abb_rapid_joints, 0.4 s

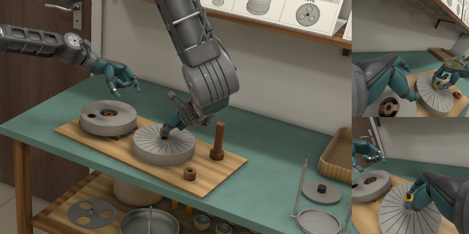R joints -8 41 -42 90 87 -15 -19, 329 -140 82, -15 57 -81, 96 27 1, 13, tips 15 27 124, 15 65 125, 6 45 63, -10 42 56. L joints -20 13 -19 97 64 -35 -9, 343 25 149, -13 -76 -64, -99 16 1, 45, tips 15 -5 125, 15 -88 126, 6 -44 74, -10 -40 66. Torso joints 628. Base. Camera -950 -1010 927, 74 49 -46, 58 -81 8
T_ROB_R: MoveAbsJ [-8.1,41.2,-41.8,89.8,86.5,-15.3,-18.7], vmax, fine, tool0;
T_ROB_R: g_MoveTo 13.3;
T_ROB_R: Set_thumb [14.7,26.9,124.2];
T_ROB_R: Set_index [15.1,65.4,125.5];
T_ROB_R: Set_middle [6.4,45.0,62.5];
T_ROB_R: Set_ring [-9.9,42.4,55.6];
T_ROB_L: MoveAbsJ [-20.1,12.9,-18.7,96.7,63.7,-34.5,-9.1], vmax, fine, tool0;
T_ROB_L: g_MoveTo 45.4;
T_ROB_L: Set_thumb [15.2,-5.4,124.5];
T_ROB_L: Set_index [15.4,-88.0,125.7];
T_ROB_L: Set_middle [6.0,-43.8,74.3];
T_ROB_L: Set_ring [-10.1,-40.2,66.3];
Set_torso [628.4];
Set_base [0.0,0.0,0.0];

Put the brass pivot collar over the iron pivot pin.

T_ROB_R: MoveAbsJ [-8.2,38.7,-40.8,86.1,91.9,-16.0,-26.5], vmax, fine, tool0;
T_ROB_R: g_MoveTo 0.0;
T_ROB_R: Set_thumb [16.0,36.5,121.6];
T_ROB_R: Set_index [16.5,55.2,122.9];
T_ROB_R: Set_middle [6.3,45.1,62.5];
T_ROB_R: Set_ring [-9.8,42.1,56.2];
T_ROB_L: MoveAbsJ [-20.1,13.0,-18.7,96.7,63.8,-34.5,-9.2], vmax, fine, tool0;
T_ROB_L: g_MoveTo 45.2;
T_ROB_L: Set_thumb [15.3,-5.4,124.5];
T_ROB_L: Set_index [15.4,-88.2,125.7];
T_ROB_L: Set_middle [6.0,-43.8,74.4];
T_ROB_L: Set_ring [-10.1,-40.2,66.4];
